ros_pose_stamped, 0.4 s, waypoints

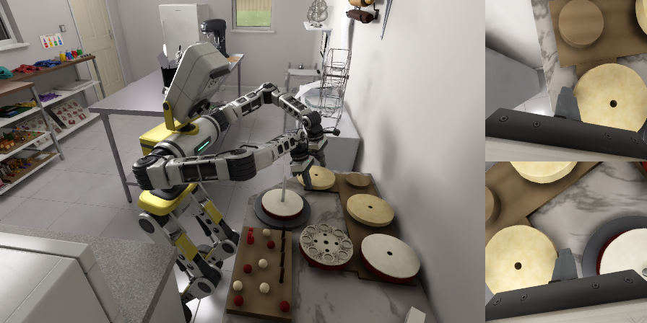R 505 117 51, 37 -5 -93, -13 -99 0, 0. L 529 299 52, 37 -5 -93, -14 -99 0, 0. Base. Camera 600 -733 676, -34 77 -53, 91 40 0
right_pose: {position: {x: 0.5048, y: 0.1175, z: 0.0505}, orientation: {x: 0.979, y: -0.066, z: 0.191, w: 0.014}}
right_gripper: {position: 0.0000}
left_pose: {position: {x: 0.5291, y: 0.2988, z: 0.0521}, orientation: {x: 0.979, y: -0.069, z: 0.191, w: 0.011}}
left_gripper: {position: 0.0000}
base: {forward: 0.0000, left: 0.0000, turn_left: 0.000}

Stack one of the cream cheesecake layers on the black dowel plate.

right_pose: {position: {x: 0.5060, y: 0.1263, z: 0.0455}, orientation: {x: 0.979, y: -0.066, z: 0.191, w: 0.014}}
right_gripper: {position: 0.0003}
left_pose: {position: {x: 0.5280, y: 0.2901, z: 0.0470}, orientation: {x: 0.979, y: -0.067, z: 0.190, w: 0.012}}
left_gripper: {position: 0.0014}
base: {forward: 0.0000, left: 0.0000, turn_left: -0.001}
